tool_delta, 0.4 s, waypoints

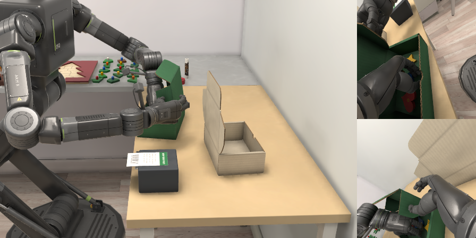R -19 506 1319, 7 7 100, 100 0 -7, 48, tips 15 15 125, 23 78 125, 6 78 125, -10 40 66, -22 39 60. L -90 635 1437, -4 99 15, -28 -16 95, 14, tips 15 -32 124, 23 -60 125, 6 -62 125, -10 -40 66, -21 -39 59. Base. Camera 1455, 0 40 92, 100 -1 0

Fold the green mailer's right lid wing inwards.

R502511524501500500488t501509499i500497500m500496499r500500497l501500497 L501501509498501500511t500500500i503484502m500495502r500500500l500500500 B500500500
